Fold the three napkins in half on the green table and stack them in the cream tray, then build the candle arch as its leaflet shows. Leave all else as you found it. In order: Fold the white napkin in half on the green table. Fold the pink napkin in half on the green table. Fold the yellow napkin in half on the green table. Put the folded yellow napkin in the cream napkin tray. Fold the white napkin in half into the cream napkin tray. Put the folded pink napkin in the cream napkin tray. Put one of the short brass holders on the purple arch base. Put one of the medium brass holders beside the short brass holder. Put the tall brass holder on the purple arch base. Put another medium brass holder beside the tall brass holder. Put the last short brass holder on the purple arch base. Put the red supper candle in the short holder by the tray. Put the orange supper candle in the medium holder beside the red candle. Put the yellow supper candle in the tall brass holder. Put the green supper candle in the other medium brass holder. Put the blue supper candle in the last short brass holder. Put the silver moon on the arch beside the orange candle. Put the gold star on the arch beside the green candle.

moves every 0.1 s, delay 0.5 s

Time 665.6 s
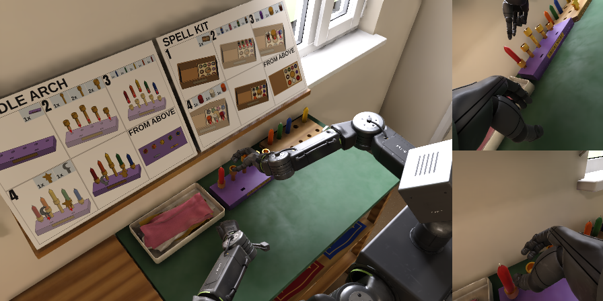C546 R513735460426567504505500600031t513517604i520561606m506561605r491534555l482533550e614696459 L509757401496599516523517404038t513486605i518436605m503436605r490435602l477433592e495692303

R527502523499512498500e511483503
R527504525499512498500e509475501
R528504526499513497500e509473500
R529504527499513497500e506473498
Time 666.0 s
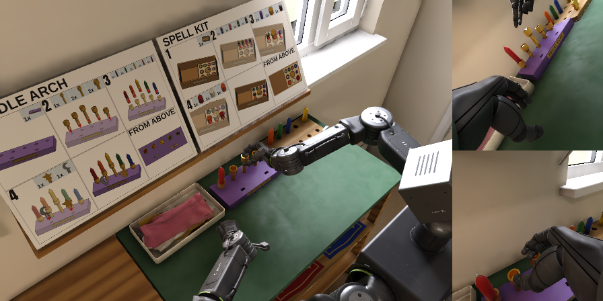C546 R523733465428569510513500599031t512517604i520562605m506561606r491534555l482533550e622694463 L509757401496599516523517404038t513486605i518436605m503436605r490435602l477433592e495692303

R529504528499514497500e508478499
R528505528499514497500e507488500
R527505529499515497500e505493500
R523505529500515498500e501494499
